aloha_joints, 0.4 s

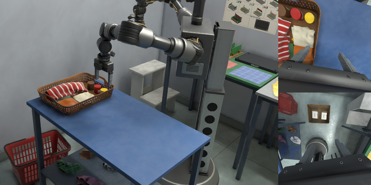R joints 134 60 -131 114 -80 18 -27, 438 -448 213, 0 0 -100, -26 -97 0, 68. L joints 116 34 -119 103 -72 17 31, 529 280 178, 1 0 -100, -82 57 0, 95. Torso joints 703. Base. Camera 173 1829 947, 9 -88 -47, -99 -13 7
[2.025, 0.599, -2.071, 1.800, -1.260, 0.304, 0.546, 0.87, 2.344, 1.039, -2.288, 1.988, -1.404, 0.320, -0.467, 0.61, 0.703, 0.000, 0.000, 0.000]

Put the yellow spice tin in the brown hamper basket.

[2.119, 0.784, -2.123, 1.962, -1.291, 0.292, 0.503, 0.91, 2.346, 1.037, -2.287, 1.989, -1.406, 0.322, -0.465, 0.61, 0.702, 0.000, 0.000, 0.000]
